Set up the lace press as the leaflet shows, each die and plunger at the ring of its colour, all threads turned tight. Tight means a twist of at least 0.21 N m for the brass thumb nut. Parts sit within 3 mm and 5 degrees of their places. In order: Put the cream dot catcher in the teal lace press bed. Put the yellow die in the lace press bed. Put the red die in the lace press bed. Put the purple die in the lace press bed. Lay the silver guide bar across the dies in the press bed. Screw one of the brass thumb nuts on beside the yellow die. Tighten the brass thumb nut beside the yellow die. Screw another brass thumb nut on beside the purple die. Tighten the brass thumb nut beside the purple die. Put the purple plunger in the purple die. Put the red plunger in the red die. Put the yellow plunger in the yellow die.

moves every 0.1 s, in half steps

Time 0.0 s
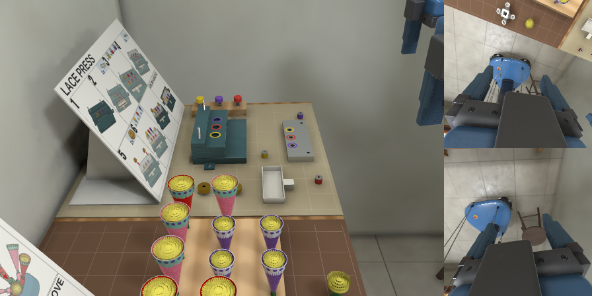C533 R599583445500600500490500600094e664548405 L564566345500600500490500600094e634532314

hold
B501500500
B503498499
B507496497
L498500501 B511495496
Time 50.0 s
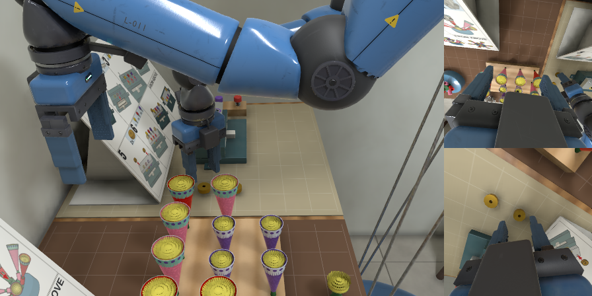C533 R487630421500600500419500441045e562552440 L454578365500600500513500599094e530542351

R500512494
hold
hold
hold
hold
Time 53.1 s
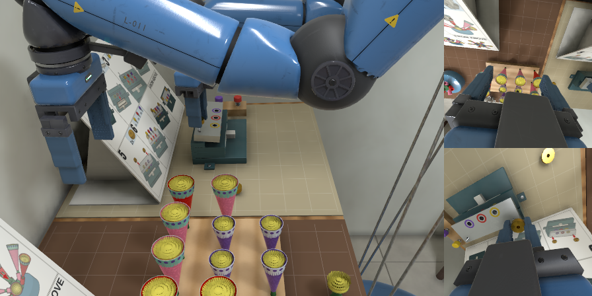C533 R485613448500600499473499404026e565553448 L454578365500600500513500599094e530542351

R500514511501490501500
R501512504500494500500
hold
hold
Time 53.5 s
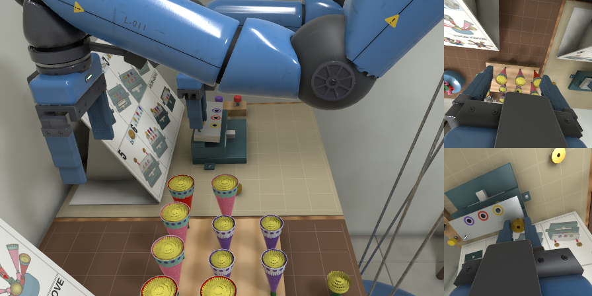C533 R485615450500600499478499402026e565553449 L454578365500600500513500599094e530542351

R499502499
R497506500
R499508501
R500508500
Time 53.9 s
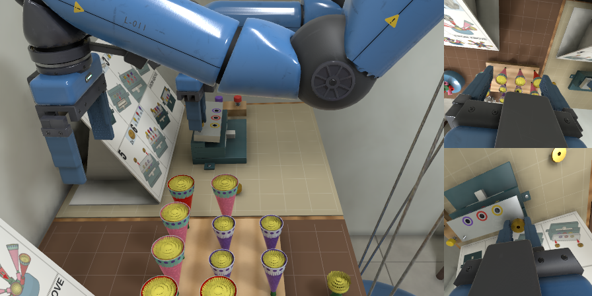C533 R484616450500600499478500402026e564553449 L454578365500600500513500599094e530542351

R500506500
hold
hold
R500504500
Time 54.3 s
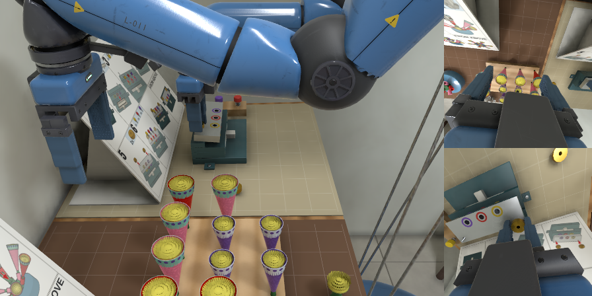C533 R484617450500600499478499402026e564553449 L454578365500600500513500599094e530542351

R500510500
hold
hold
hold
R499500499500546500500
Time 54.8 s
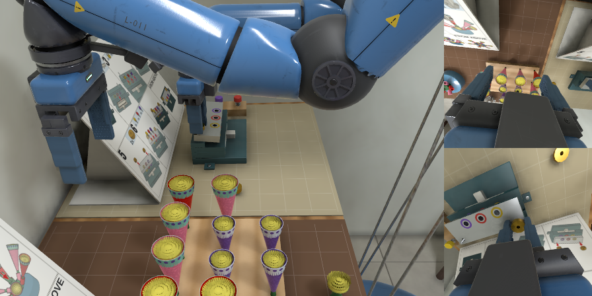C533 R484618450500600500478500402026e564553449 L454578365500600500513500599094e530542351

R499500499500592500500
R499500499500606500500
R499500499500608500500
R499500499500608500500
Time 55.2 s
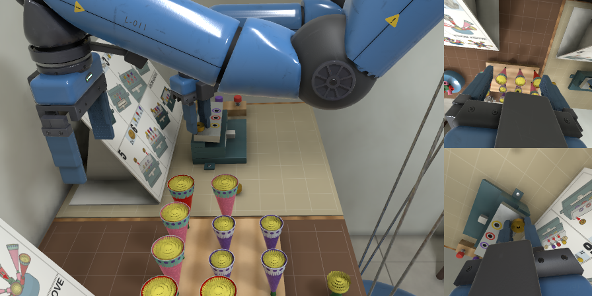C533 R484618450500600500417500444026e564553449 L454578365500600500513500599094e530542351

R499500499500608500500
R499500499500608500500
R499500499500608500500
R499500499500608500500
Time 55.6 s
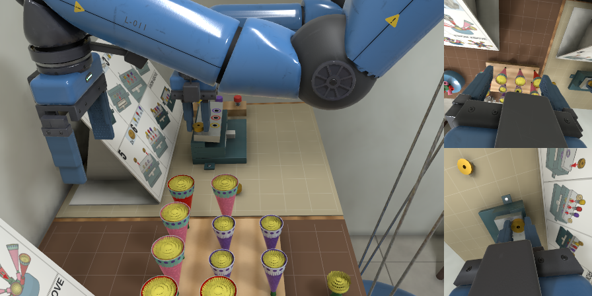C533 R484618450500600500401500512026e564553449 L454578365500600500513500599094e530542351

R499500499500608500500
R499500499500608500500
R499500499500608500500
R499500499500608500500
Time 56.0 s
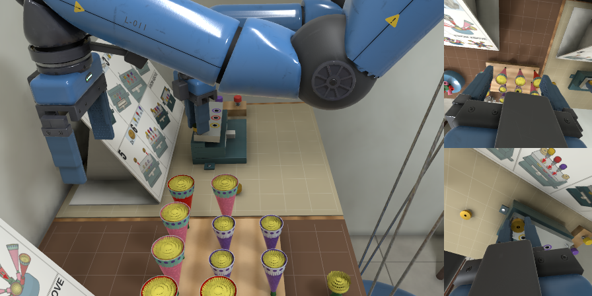C533 R484618450500600500450500587026e564553449 L454578365500600500513500599094e530542351

R499500499500608500500
R499500499500608500500
R499500499499608501500
R499500499499608501500
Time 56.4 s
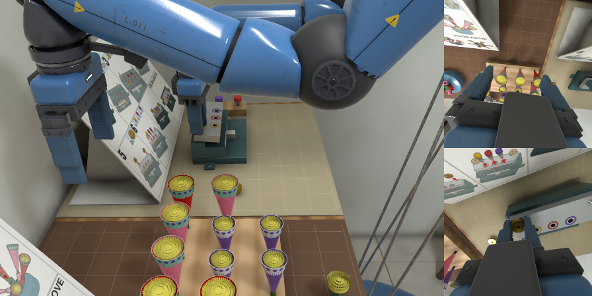C533 R484618450500600500530500596026e564553449 L454578365500600500513500599094e530542351

R499500499500608500500
R499500499500606500500
R499500499499608501500
R499500499499608501500
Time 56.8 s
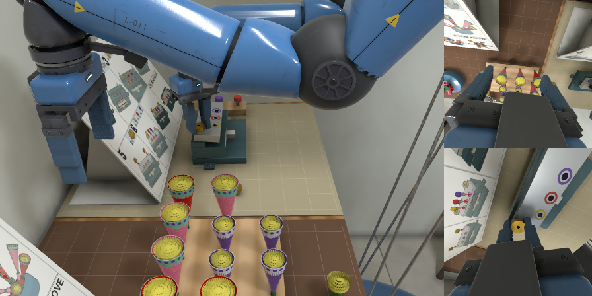C533 R484618450500600500590500543026e564553449 L454578365500600500513500599094e530542351

R499500499500606500500
R499500499499606501500
R499500499499606501500
R499500499500606500500
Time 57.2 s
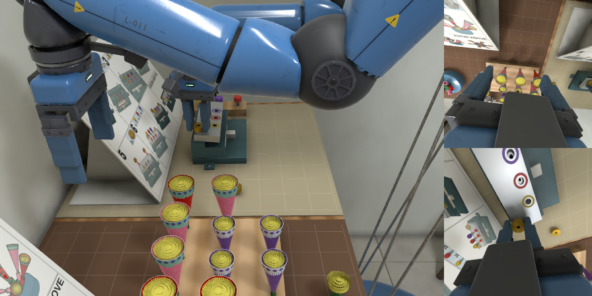C533 R484618450500600500593500463026e564553449 L454578365500600500513500599094e530542351

R499500499500608500500
R499500499500608500500
R499500499500600500500
R499500499500560500500
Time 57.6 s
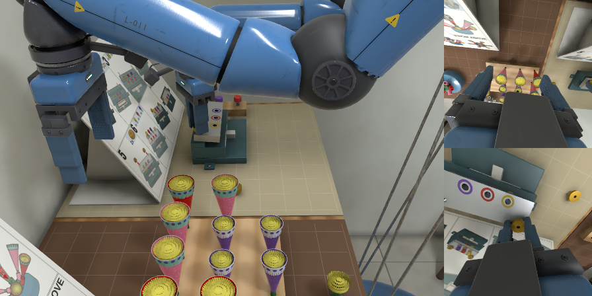C533 R484618450500600500538500407026e564553449 L454578365500600500513500599094e530542351

R499500499500520500500
hold
hold
R499500499500500500510
R499500499500500500509
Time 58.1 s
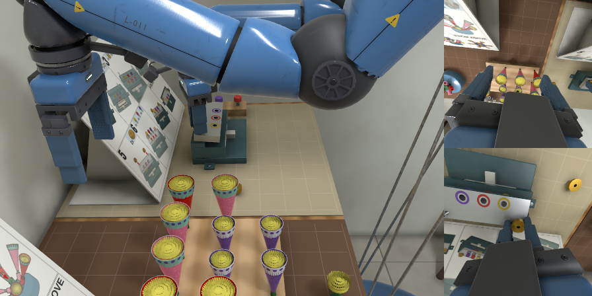C533 R484618450500600500529500404026e564553449 L454578365500600500513500599094e530542351

hold
hold
R500500500500490500500
R501498501500452500500
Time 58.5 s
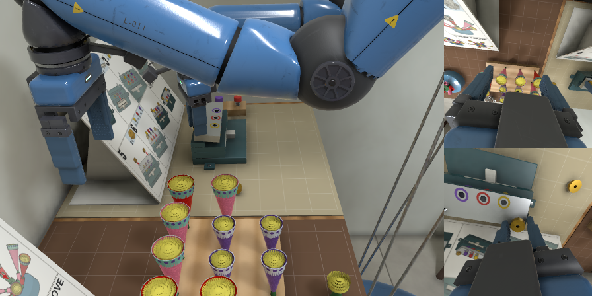C533 R484618450500600500537500407035e564553449 L454578365500600500513500599094e530542351

R501498501500414500500
R501500501500398500500
R500500500500394500500
R500500500500392500500
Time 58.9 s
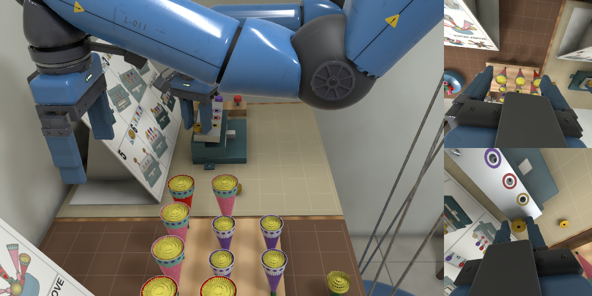C533 R484618450500600500592500460035e564553449 L454578365500600500513500599094e530542351

R501500499499392501500
R501500499499394501500
R500500500500394500500
R500500500500394500500
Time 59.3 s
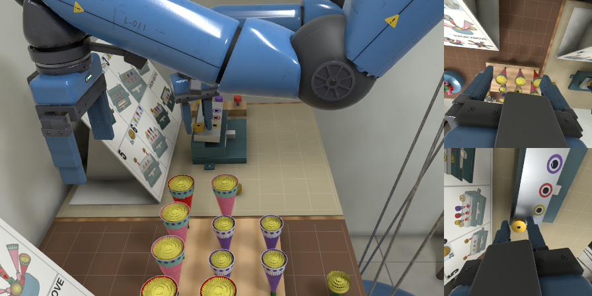C533 R484619450500600500592500540035e564553449 L454578365500600500513500599094e530542351

R500500500500394500500
R501500501500394500500
R500498500500392500500
R500498500500392500500
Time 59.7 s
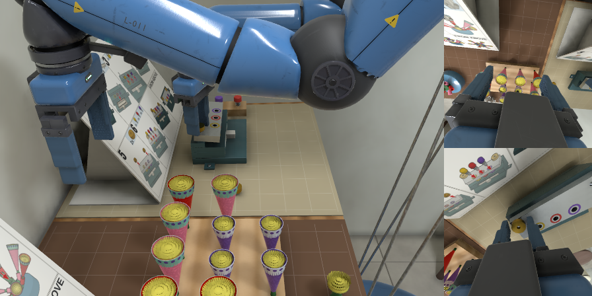C533 R484619450500600499533500594035e564553449 L454578365500600500513500599094e530542351

R500500500501394501500
R500500500501394501500
R501500499500394500500
R500500500500394500500
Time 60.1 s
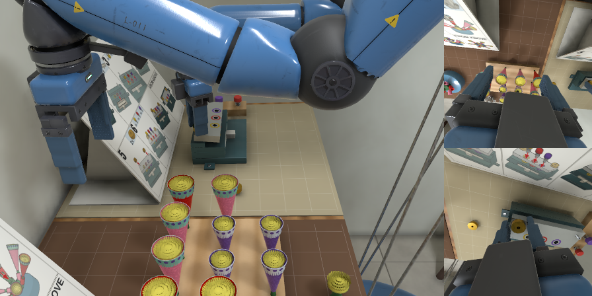C533 R484619450500600500454500589035e564553449 L454578365500600500513500599094e530542351

R501500501500392500500
R500498500500392500500
R500500500500394500500
R500500500500394500500
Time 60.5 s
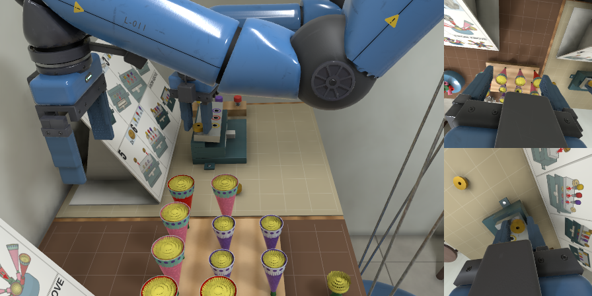C533 R484619450500600499403500526035e564553449 L454578365500600500513500599094e530542351

R501500499500394500500
R501500499501392501500
R501500501501392501500
R501498501500394500500
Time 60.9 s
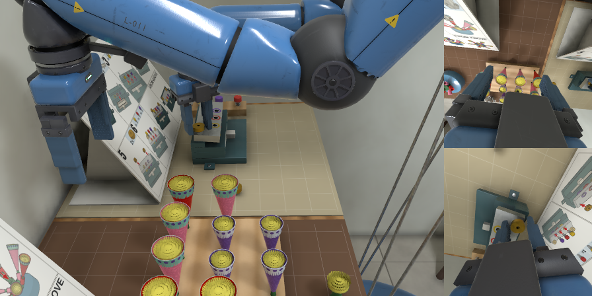C533 R484619450500600500415500447035e564553449 L454578365500600500513500599094e530542351

R500498500500394500500
R500500500500394500500
R500500500500402500500
R500500500500438500500
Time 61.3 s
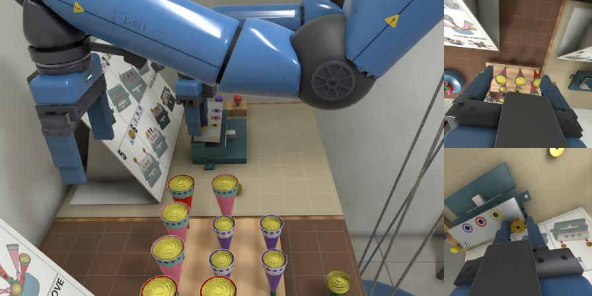C533 R484619450500600500474500403035e564553449 L454578365500600500513500599094e530542351

hold
hold
R500498500500500500465
hold
hold
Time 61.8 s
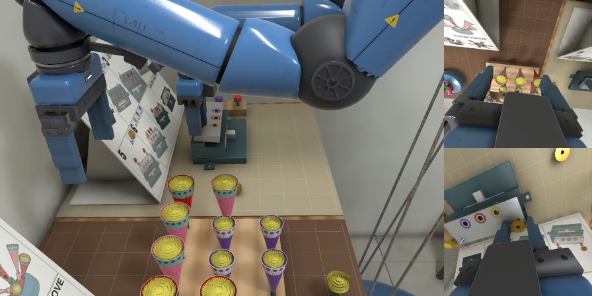C533 R484619450500600500478500402031e564553449 L454578365500600500513500599094e530542351

hold
R501500499
hold
R501500499500508500500
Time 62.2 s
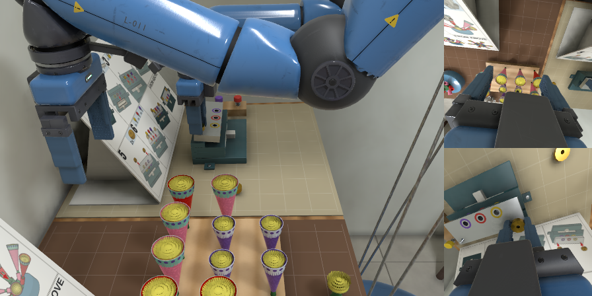C533 R484619450500600500477500403026e564553449 L454578365500600500513500599094e530542351

R501500499500546500500
R501500499500586500500
R501500499500604500500
R501500499500608500500
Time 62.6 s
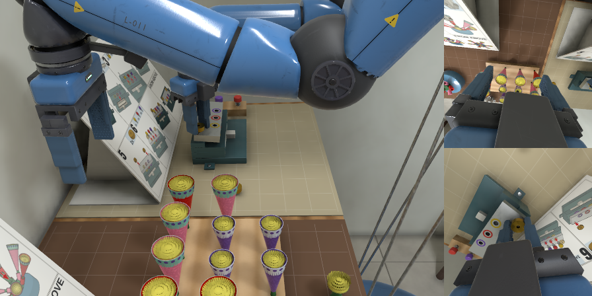C533 R484619450500600500423500436026e564553449 L454578365500600500513500599094e530542351

R500500497500608500500
R500500497500608500500
R500500497500608500500
R500500497500606500500
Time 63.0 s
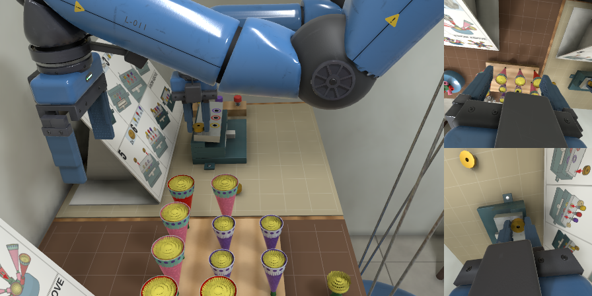C533 R484619450500600500401500512026e564553449 L454578365500600500513500599094e530542351

R499500499500608500500
R499500499500608500500
R497500497500608500500
R497500497500608500500
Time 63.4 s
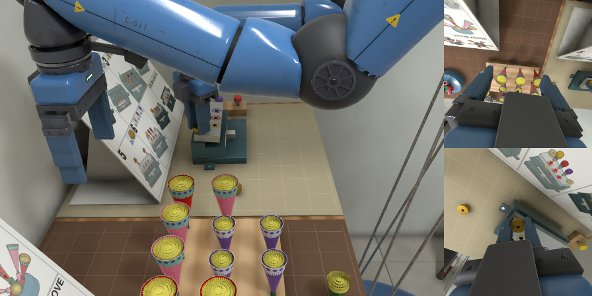C533 R485619450500600500442500581026e564553449 L454578365500600500513500599094e530542351

R497500497500608500500
R497500497500608500500
R496500498500608500500
R496500498500608500500
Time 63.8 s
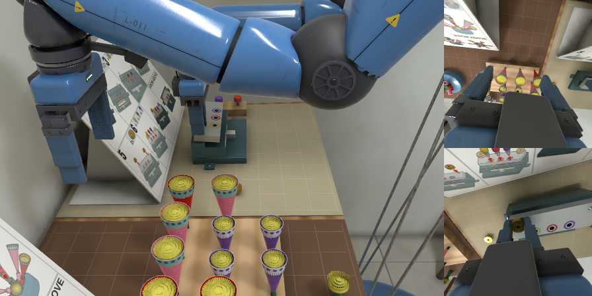C533 R485619450501600500520500598026e564553449 L454578365500600500513500599094e530542351

R497500500500606500500
R497500500500608500500
R497500500501608501500
R497500500501608501500
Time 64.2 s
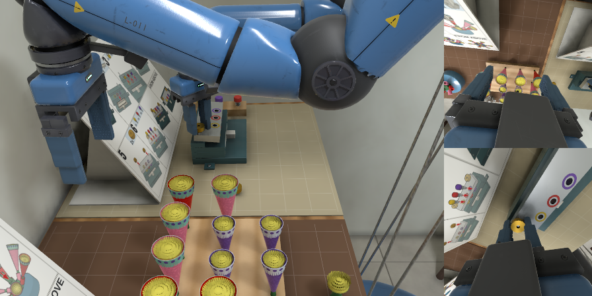C533 R485619450500600500585500552026e564553449 L454578365500600500513500599094e530542351

R497500500500608500500
R497498500500606500500
R499498501500606500500
R499498501500608500500
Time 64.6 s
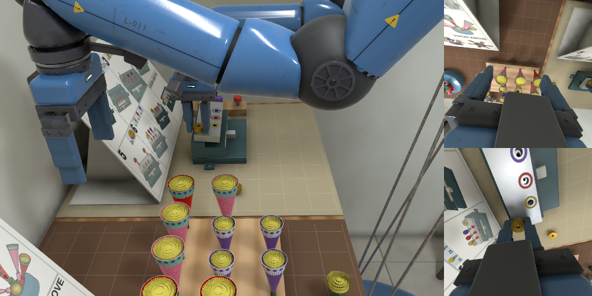C533 R484619450500600500596500473026e564553449 L454578365500600500513500599094e530542351

R499498501500608500500
R499498501500606500500
R500498500500606500500
R500498500500600500500
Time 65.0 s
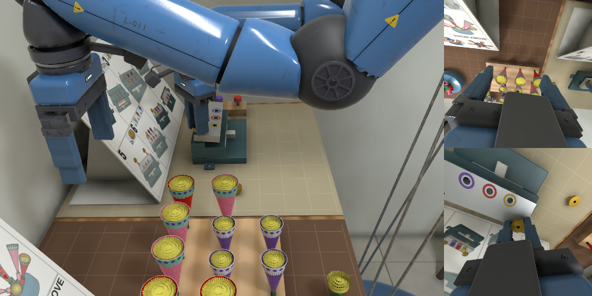C533 R484619450500600500546500411026e564553449 L454578365500600500513500599094e530542351

R500498500500562500500
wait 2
R500498500500500500500
R500498500500500500510
R500498500500500500509
hold
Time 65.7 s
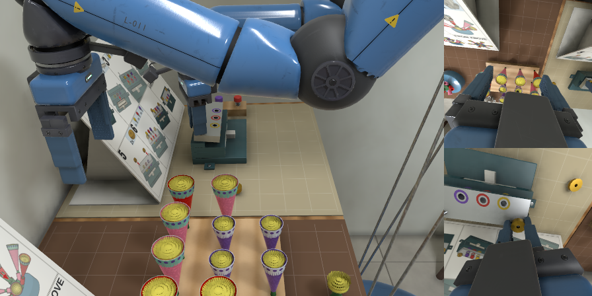C533 R484619450500600500530500404026e564553449 L454578365500600500513500599094e530542351

hold
hold
hold
R503500500500492500500
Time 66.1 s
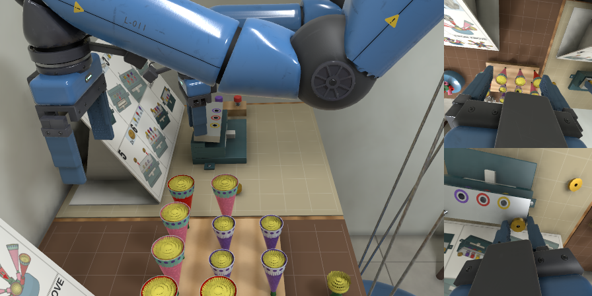C533 R484619450500600500530500404035e564553449 L454578365500600500513500599094e530542351

R503500500500454500500
R500500500500414500500
R500500500500398500500
R500500500500394500500
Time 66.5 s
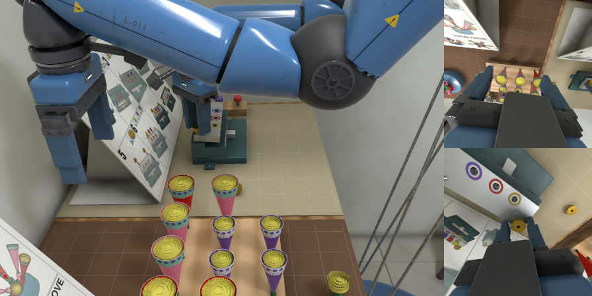C533 R484619450500600500575500434035e564553449 L454578365500600500513500599094e530542351

R500500500500392500500
R500498500500392500500
R501498499500394500500
R501500499500394500500
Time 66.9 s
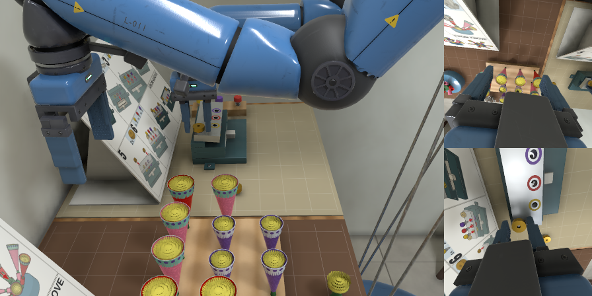C533 R484619450500600500600500500035e564553449 L454578365500600500513500599094e530542351

R501500501500394500500
R500500500500394500500
R500500500500392500500
R500500500500392500500
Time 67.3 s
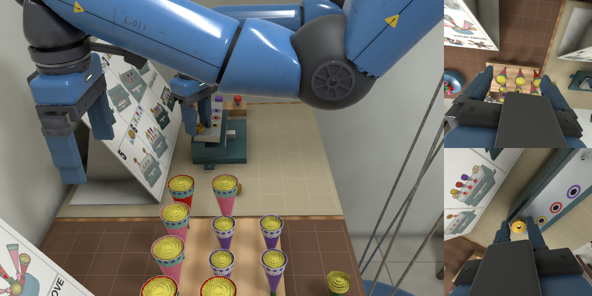C533 R484619450500600500560500580035e564553449 L454578365500600500513500599094e530542351

R500498500500394500500
R500498500500394500500
R500500500500394500500
R500500500500392500500
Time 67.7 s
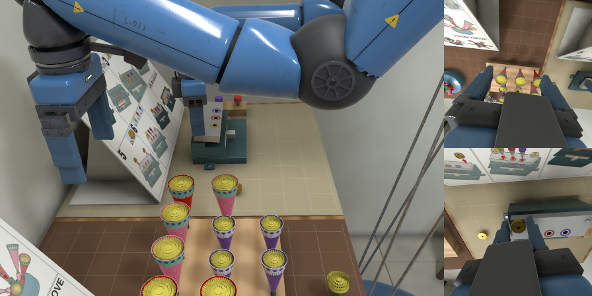C533 R484619450500600500483500599035e564553449 L454578365500600500513500599094e530542351

R500500500500392500500
R501498501500394500500
R503498500500394500500
R501500499500392500500
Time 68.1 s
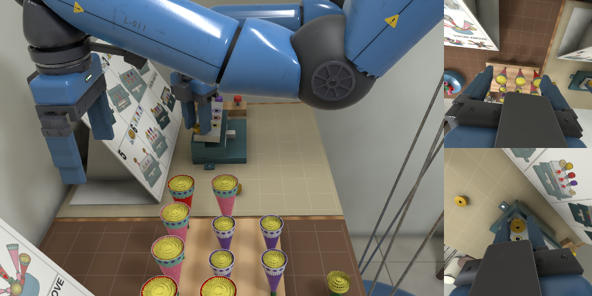C533 R484619450500600500416500554035e564553449 L454578365500600500513500599094e530542351

R500500500500392500500
R500500500499394501500
R500500500499394501500
R500500500501394501500
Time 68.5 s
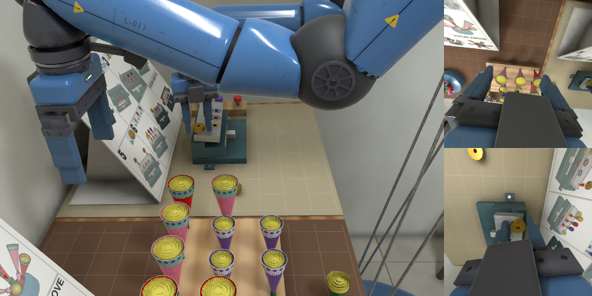C533 R484619450500600499403500475035e564553449 L454578365500600500513500599094e530542351

R500498500501394501500
R501498499500394500500
R500500500500392500500
R500500500500400500500
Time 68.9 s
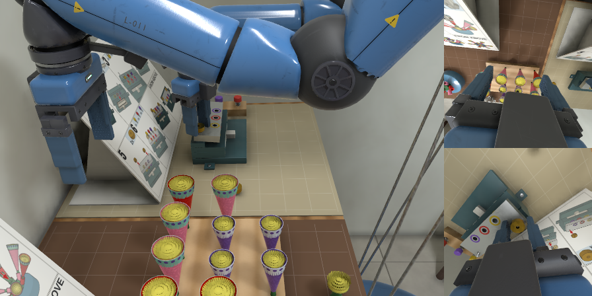C533 R484619450500600500443500418035e564553449 L454578365500600500513500599094e530542351

R500498500500440500500
R500498500500480500500
hold
R501500501500500500465
hold
